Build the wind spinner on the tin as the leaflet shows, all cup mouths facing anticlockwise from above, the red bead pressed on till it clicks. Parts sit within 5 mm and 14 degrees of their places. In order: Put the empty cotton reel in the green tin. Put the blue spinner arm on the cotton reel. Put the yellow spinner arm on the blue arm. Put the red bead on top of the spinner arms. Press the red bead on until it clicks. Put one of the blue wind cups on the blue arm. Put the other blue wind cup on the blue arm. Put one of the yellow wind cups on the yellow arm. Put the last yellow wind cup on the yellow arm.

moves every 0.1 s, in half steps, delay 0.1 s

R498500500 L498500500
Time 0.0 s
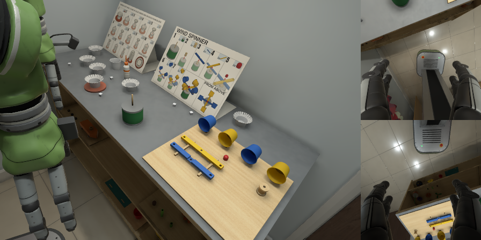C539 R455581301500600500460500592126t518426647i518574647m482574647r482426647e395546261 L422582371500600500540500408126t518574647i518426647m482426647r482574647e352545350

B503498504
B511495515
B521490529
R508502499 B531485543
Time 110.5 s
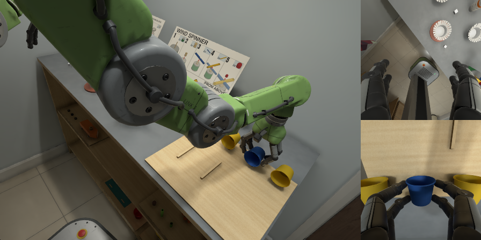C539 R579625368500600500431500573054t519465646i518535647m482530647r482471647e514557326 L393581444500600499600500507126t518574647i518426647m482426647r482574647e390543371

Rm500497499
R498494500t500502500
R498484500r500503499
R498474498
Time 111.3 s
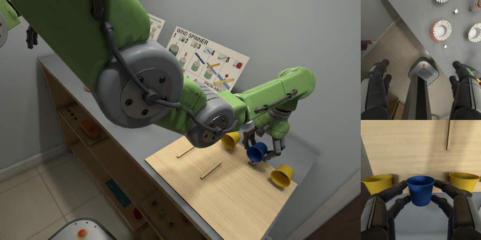C539 R579619368501600500431500573050t519467646i518533647m482529646r482471646e514556326 L393581444500600499600500507126t518574647i518426647m482426647r482574647e390543371

R498498498
hold
R496486499500496500500
R494462499500490500500
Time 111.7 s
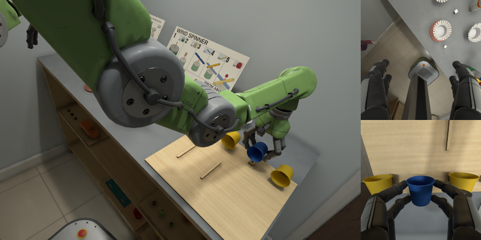C539 R579619368500600500431500572050t519467646i518533647m482529646r482472646e514556326 L393581444500600499600500507126t518574647i518426647m482426647r482574647e390543371

R486436501500482500500
R471416505500470500500
R449414511500460500500
R430424516500458500500
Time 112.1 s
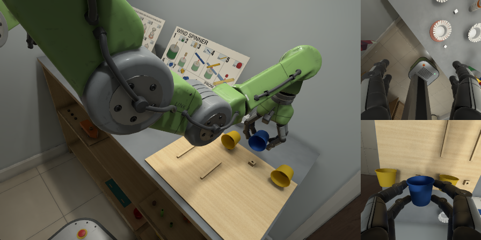C539 R575604369500600500419500559050t519467646i518533647m482528646r482472646e512555326 L393581444500600499600500507126t518574647i518426647m482426647r482574647e390543371

R415440521500458502500
R406458524498458502500
R400474525498456502500
R396484524500456502500
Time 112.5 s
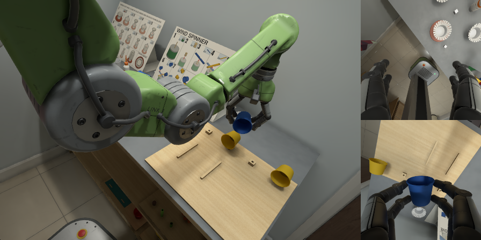C539 R556593374501600500405501531050t519467646i518533647m482528646r482472646e502555325 L393581444500600499600500507126t518574647i518426647m482426647r482574647e390543371

R394492524500458502500
R396496524500458502500
R396498526499458504500
R394500526497458504500
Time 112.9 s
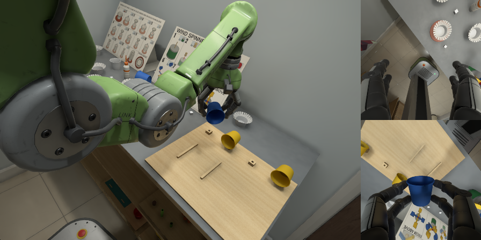C539 R534591379501600501400501499050t519467646i518533647m482528646r482472646e490555322 L393581444500600499600500507126t518574647i518426647m482426647r482574647e390543371

R394500524500458502500
R396498524500456502500
R396498524500456502500
R394498524500458502500
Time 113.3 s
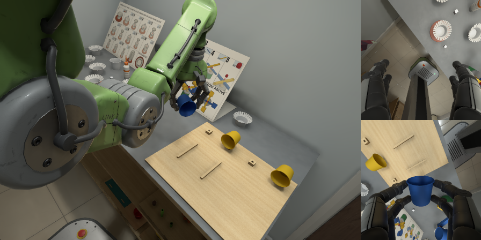C539 R511591385501600500406501467050t519467646i518533647m482528646r482472646e481555320 L393582444500600499600500507126t518574647i518426647m482426647r482574647e390543371

R397498522502458502500
R397498522502458502500
R396498524500458502500
R396498524500458502500
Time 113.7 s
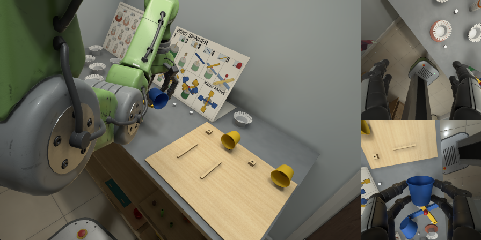C539 R488590391501600500421500439050t519467646i518533647m482528646r482472646e475555320 L393582444500600499600500507126t518574647i518426647m482426647r482574647e390543371

R398498525502458502500
R398500523502458502500
R400502523500460502500
R405504522500462502500
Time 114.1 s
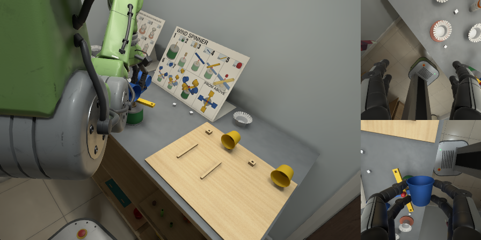C539 R466591397501600500444500417050t519467646i518533647m482528646r482472646e469554324 L393582444500600499600500507126t518574647i518426647m482426647r482574647e390543371

R428510516502472502500
R460518507502486500500
R486518501
R498510498502500502500
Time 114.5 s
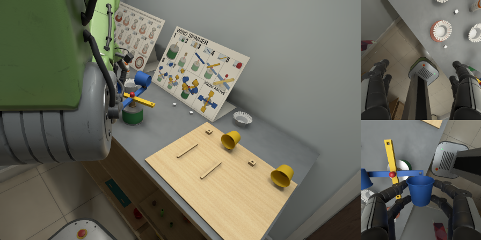C539 R452594400501600499459500409050t519467646i518533647m482528646r482472646e464554328 L392582444500600499600500507126t518574647i518426647m482426647r482574647e390543371

hold
hold
hold
R498498498
hold
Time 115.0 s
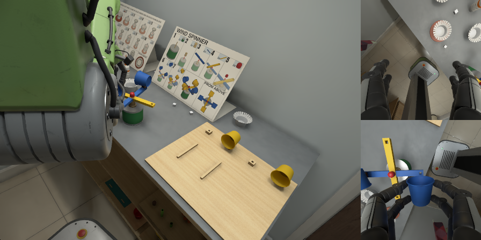C539 R452595400500600500459500409050t519467646i518533647m482528646r482472646e464556328 L393582444500600499600500507126t518574647i518426647m482426647r482574647e390543371

hold
hold
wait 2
R503500496
hold
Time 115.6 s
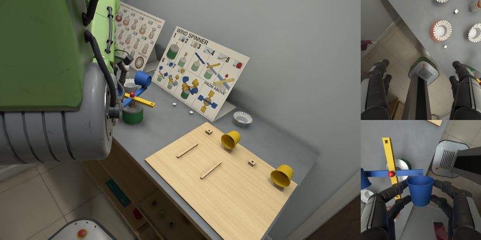C539 R452594400500600500459500409050t519467646i518533647m482528646r482472646e464555328 L393582444500600499600500507126t518574647i518426647m482426647r482574647e390543371

R503500496
hold
hold
R516506491
R531512483e511504482
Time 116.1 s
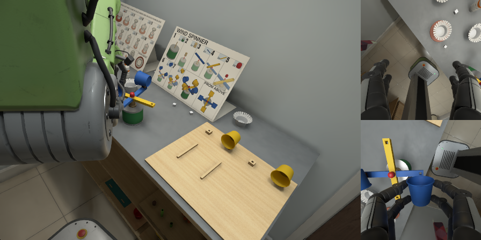C539 R453595400500600500459500409050t519467646i518533647m482528646r482472646e465556328 L393582444500600499600500507126t518574647i518426647m482426647r482574647e390543371

R529516485e509504481
R518516491e506508489
R507518493e501510492
R500514498e501506496
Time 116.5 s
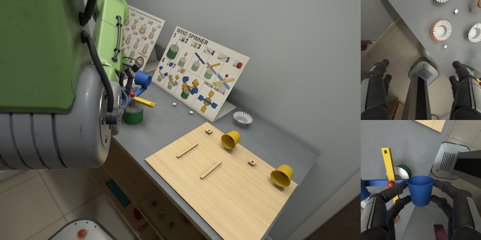C539 R458599398500600500459500409050t519467646i518533647m482528646r482472646e466557324 L393582444500600499600500507126t518574647i518426647m482426647r482574647e390543371

R500510498
R498510498
R500512498
R500510498
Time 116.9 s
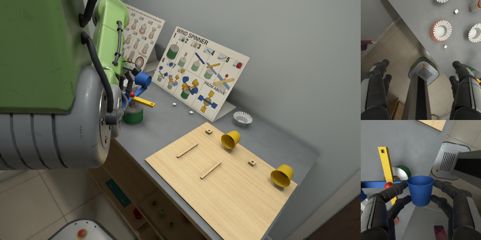C539 R458601398500600500459500409050t519467646i518533647m482528646r482472646e467558324 L393582444500600499600500507126t518574647i518426647m482426647r482574647e390543371

R501506496502500500500
hold
hold
R500498498
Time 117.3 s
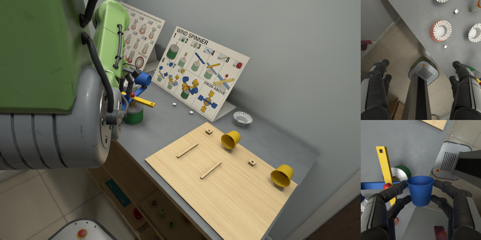C539 R458603398500600501459501409050t519467646i518533647m482528646r482472646e467559323 L393582444500600499600500507126t518574647i518426647m482426647r482574647e390543371

hold
Rt500498500i500502500m500503500r500497500
Rt500492500i500508500m500511501r500489501
Rt500489500i500512500m500516500r500484500
Rt500491500m500513500r500487500
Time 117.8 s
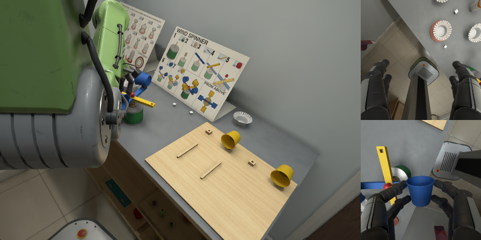C539 R458603398500600501459501409055t519464647i518535647m482532646r482468647e467559323 L393582444500600499600500507126t518574647i518426647m482426647r482574647e390543371

hold
hold
hold
R501496496
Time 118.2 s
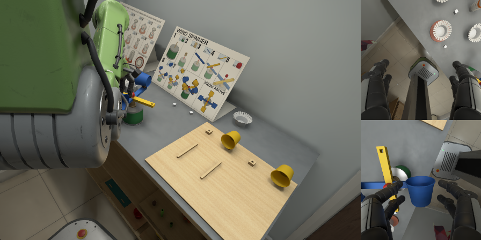C539 R458603398500600501459501409073t519455647i518544647m482544647r482456647e467559323 L393582444500600499600500507126t518574647i518426647m482426647r482574647e390543371

R501478496
R503458496500502500500
R517440497500508500500
R538436494500516500500
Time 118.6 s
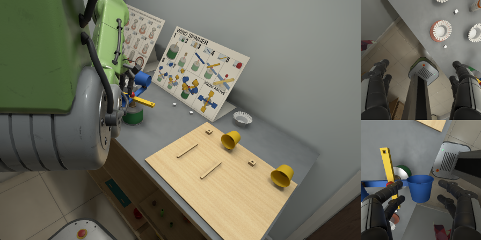C539 R458598398500600501458501409073t519455646i518544647m482545646r482456647e467557324 L393582444500600499600500507126t518574647i518426647m482426647r482574647e390543371

R569456490500534500500
R594482486498550500500
R604498486498556500500
R606508484498556500500
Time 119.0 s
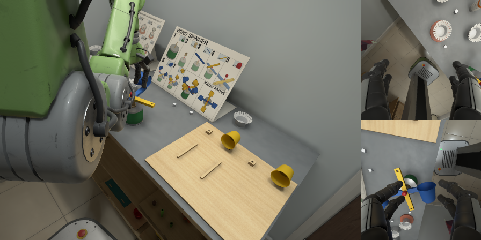C539 R472589396500600501438501422073t519455646i518545647m482545646r482456647e470552323 L393582444500600499600500507126t518574647i518426647m482426647r482574647e390543371

R606512484500556498500
R604512486500556498500
R604514486500556498500
R604514486500558498500
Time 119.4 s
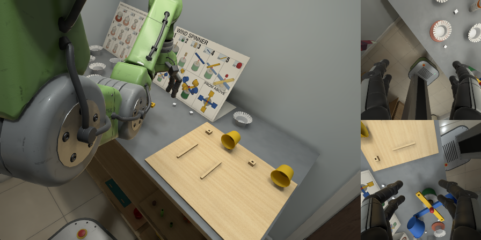C539 R495591393499600501411500455073t519455646i518545647m482545646r482456647e477555323 L393582444500600499600500507126t518574647i518426647m482426647r482574647e390543371

R604514486500556498500
R604514486498556498500
R604514486500556498500
R604514486500556498500
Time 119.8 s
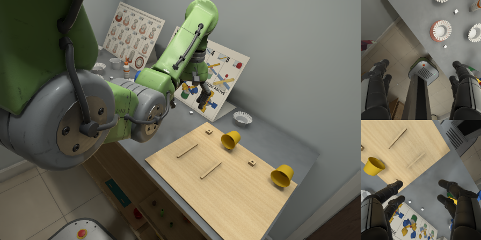C539 R518595391500600500400500497073t519455646i518545647m482545646r482456647e485557326 L393582444500600499600500507126t518574647i518426647m482426647r482574647e390543371

R602514484500556498500
R602516486500556498500
R602520486500556498500
R600524487500556498500
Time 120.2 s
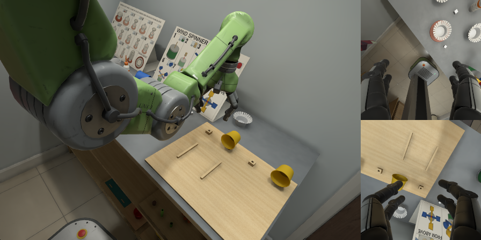C539 R541598388500600500408500539073t519455646i518545647m482545646r482456647e495558330 L393582444500600499600500507126t518574647i518426647m482426647r482574647e390543371

R585532489502550498500
R567538491502540498500
R536538494500524498500
R511532498
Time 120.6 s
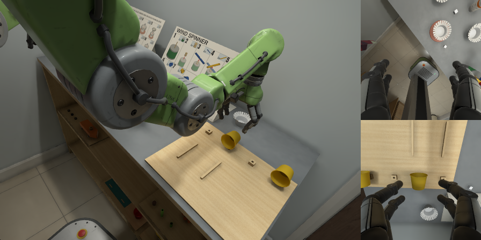C539 R560606385499600500429499570073t519455646i518545647m482545646r482456647e506556333 L393581444500600499600500507126t518574647i518426647m482426647r482574647e390543371

R498520500
Re493480495
Re495478495
hold
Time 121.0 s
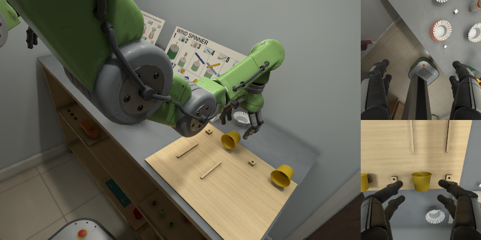C539 R562610385500600499431500573073t519455646i518545647m482545646r482456647e506557332 L393581444500600499600500507126t518574647i518426647m482426647r482574647e390543371

Re496476497
Re496476497
Re496476497
Re496476497
Re496476497
Re496476497
Re496476497
Re496476497
Re496476497
R498498500
Re496476497
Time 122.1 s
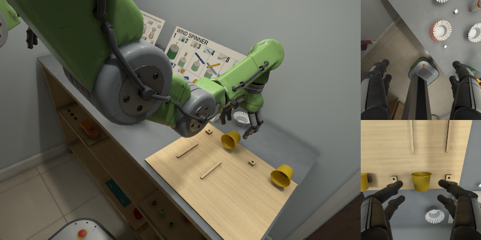C539 R562610385500600500431500572073t519455646i518545647m482545646r482456647e506557332 L393581444500600499600500507126t518574647i518426647m482426647r482574647e390543371

Re496476497
Re496476497
R498498498
R498510498
R500530500
R500544500502500498500
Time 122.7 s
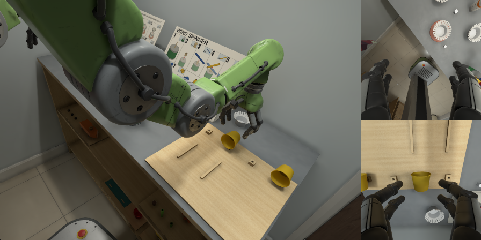C539 R562611385500600500431500572073t519455646i518545647m482545646r482456647e506557332 L393581444500600499600500507126t518574647i518426647m482426647r482574647e390543371

R500552500
R498548498
R498536498
R500522498
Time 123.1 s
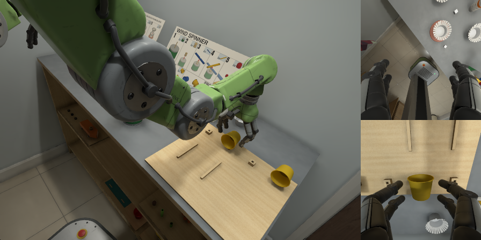C539 R562622386500600500431500572073t519455646i518545647m482545646r482456647e506559332 L393581444500600499600500507126t518574647i518426647m482426647r482574647e390543371

R498508498
R498500498
hold
hold
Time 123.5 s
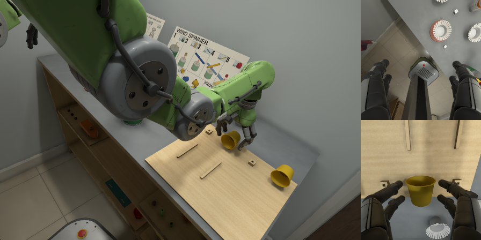C539 R562625386500600501431500572073t519455646i518545647m482545646r482456647e506559332 L393581444500600499600500507126t518574647i518426647m482426647r482574647e390543371

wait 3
Rt500505500i500495500m500495500r500505500
hold
Rt500505500i500495500m500495500r500505500
Rt500505500i500495500m500495500r500505500
Rt500505500i500495500m500495500r500505500
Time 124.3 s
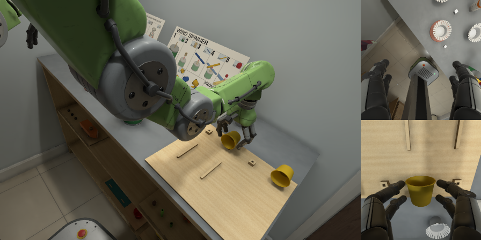C539 R562625386500600501431500572064t519460647i518540647m482540646r482460647e506559332 L393581444500600499600500507126t518574647i518426647m482426647r482574647e390543371

Rt500505500i500495500m500495500r500505500
Rt500505500i500495500m500495500r500505500
Rt500505500i500495500m500495500r500505500
Rt499500500i500499500m500495500r500505500
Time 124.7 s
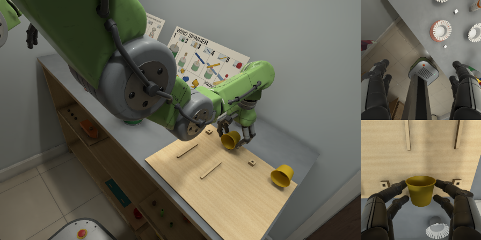C539 R562625386500600501431500572053t519466647i518535647m482535647r482466647e506559332 L393581444500600499600500507126t518574647i518426647m482426647r482574647e390543371

Rt500499500m500495500r500505500
Rm500495500r500505500
Rm500495500r500505500
Rt500503499i500495499m500497499r500503499
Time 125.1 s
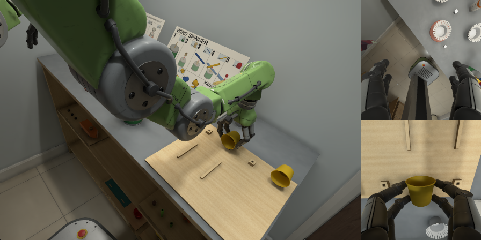C539 R562625386500600501431500572053t518466647i518535647m482530647r482470647e506559332 L393581444500600499600500507126t518574647i518426647m482426647r482574647e390543371

Rr500503499
R498494498i500496499m500497499
R498484498t500502500
R500474498
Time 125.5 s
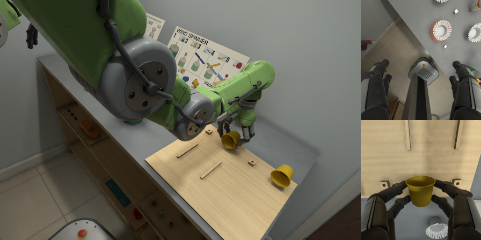C539 R562625386500600501431500572050t518467646i518533646m482529646r482471646e506559332 L393581444500600499600500507126t518574647i518426647m482426647r482574647e390543371

R500468500i500498500
R498474500
hold
hold
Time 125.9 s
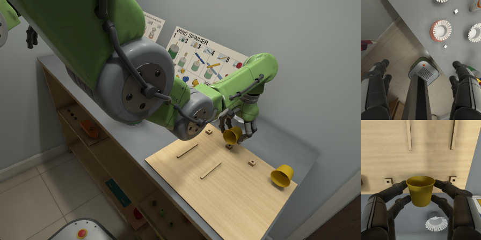C539 R562619386501600501431500572050t518467646i518533646m482529646r482471646e506559332 L393581444500600499600500507126t518574647i518426647m482426647r482574647e390543371

hold
hold
R498474498500498500500
R494448501
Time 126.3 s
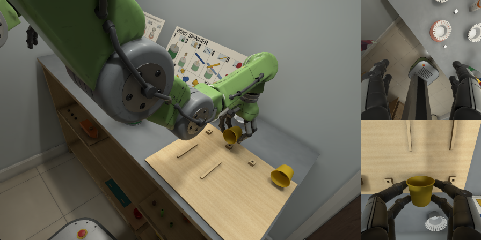C539 R562619386500600500431500572049t518467646i518533647m482528646r482472646e506559332 L393581444500600499600500507126t518574647i518426647m482426647r482574647e390543371

R481426507500494500500
R465414512500492502500
R448416519498492502500
R430428526498490502500
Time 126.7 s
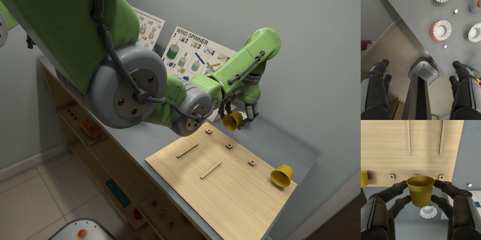C539 R557602388501600501428500569049t518468646i518532647m482528646r482472646e504557333 L393581444500600499600500507126t518574647i518426647m482426647r482574647e390543371

R417446532500490502500
R410460537500492502500
R406474538498492502500
R404484538498490502500
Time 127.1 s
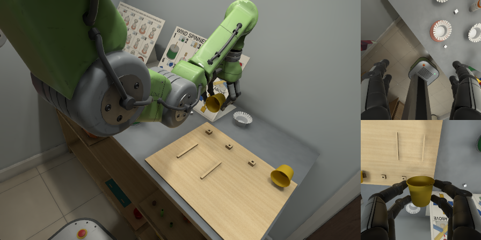C539 R539591396500600501423500564049t518468646i518532647m482528646r482472646e498555335 L393582444500600499600500507126t518574647i518426647m482426647r482574647e390543371

R402490537500490502500
R402492535500492502500
R402494535500492502500
R404494536502492500500
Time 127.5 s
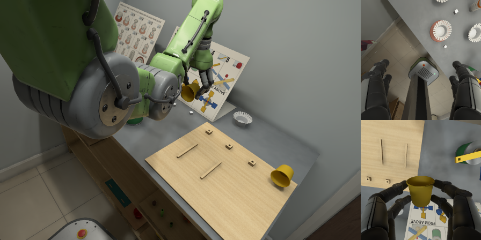C539 R517590404500600500419500559049t518468646i518532647m482528646r482472646e489554338 L393582444500600499600500507126t518574647i518426647m482426647r482574647e390543371

R404492536502490500500
R404492536500490502500
R404494538500492502500
R404494536500492502500
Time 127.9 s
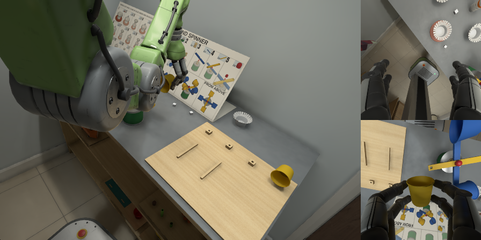C539 R496588413500600500415501553049t518468646i518532647m482528646r482472646e481554342 L393582444500600499600500507126t518574647i518426647m482426647r482574647e390543371

R404492536502492502500
R406494536502492502500
R407494534502490500500
R405494534502490500500
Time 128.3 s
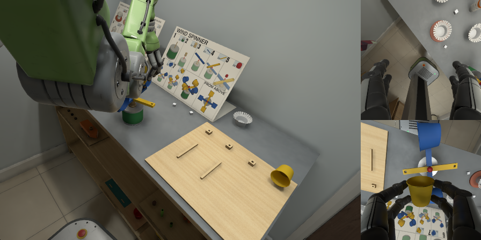C539 R475587422500600499412500548049t518468646i518532647m482528646r482472646e473552349 L393582444500600499600500507126t518574647i518426647m482426647r482574647e390543371

R405498534502492502500
R411502533502492502500
R430510526
R452520516502496500500
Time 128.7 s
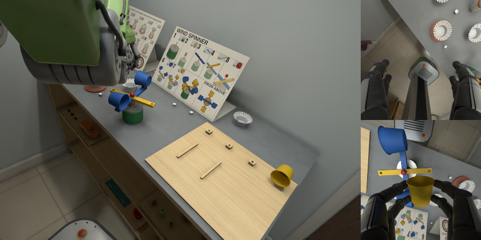C539 R455588430500600499409500542049t518468646i518532647m482528646r482472646e464549356 L393582444500600499600500507126t518574647i518426647m482426647r482574647e390543371

R477528506
R494530499
R503518496
R503504496
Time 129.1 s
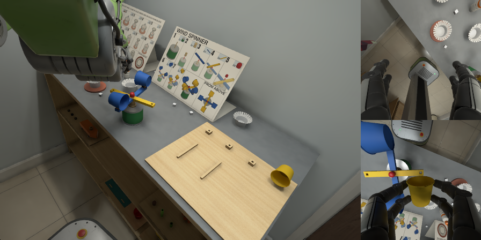C539 R450594432500600499409500541049t518468646i518532647m482528646r482472646e461549358 L393582444500600499600500507126t518574647i518426647m482426647r482574647e390543371

hold
hold
hold
hold
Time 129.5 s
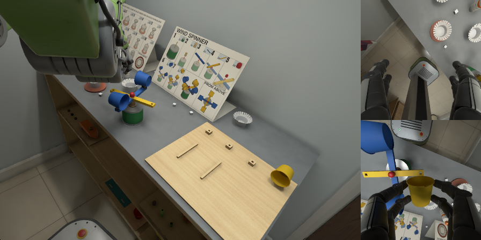C539 R450594432500600500409500541049t518468646i518532647m482528646r482472646e461550357 L393582444500600499600500507126t518574647i518426647m482426647r482574647e390543371

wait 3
R503498496
hold
hold
Ri500498500
hold
R499500494
R493506481
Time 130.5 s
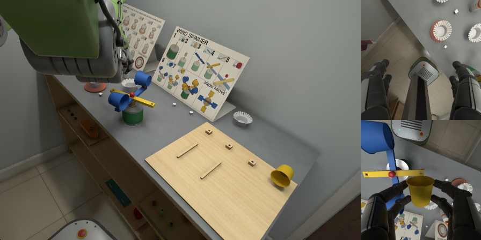C539 R450594432500600500409500541049t518468646i518532647m482528646r482472646e461550357 L393582444500600499600500507126t518574647i518426647m482426647r482574647e390543371

R486514467
R485518469
R489520480
R496518489
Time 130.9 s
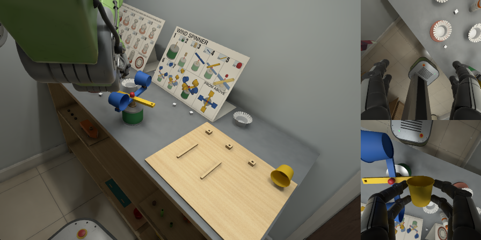C539 R448597427500600500409500541048t518468646i518532647m482528646r482472646e460554353 L393582444500600499600500507126t518574647i518426647m482426647r482574647e390543371

R501514496
R502510498
R500510498
R501512496
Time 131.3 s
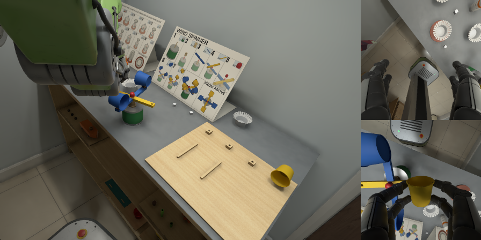C539 R448601426500600500409500541048t518468646i518532647m482528646r482472646e460555352 L393582444500600499600500507126t518574647i518426647m482426647r482574647e390543371

R501510496
R501504496
R500500498i500498499
hold
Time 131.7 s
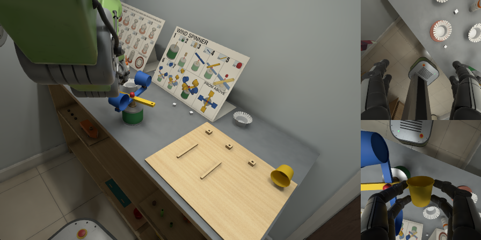C539 R447603426500600500409500541048t518468646i518532647m482528646r482472646e460556351 L393582444500600499600500507126t518574647i518426647m482426647r482574647e390543371

hold
Ri500499500m500499500
Rr500501500
Rt500499500i500501500m500501500r500499500
Rt500498500i500501500m500502500r500498500
Rt500497500i500502500m500502500r500498500
Rt500497500i500503500m500503500r500497500
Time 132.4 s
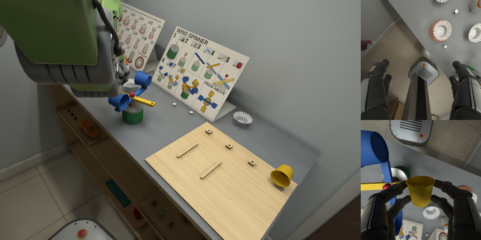C539 R447603426500600500409500541050t518467646i518533646m482529646r482471646e460556351 L393582444500600499600500507126t518574647i518426647m482426647r482574647e390543371

Rt500495500i500506500m500507500r500493500
Rt500490500i500511500m500514500r500487500
Rm500513500r500488500
Rt500495500
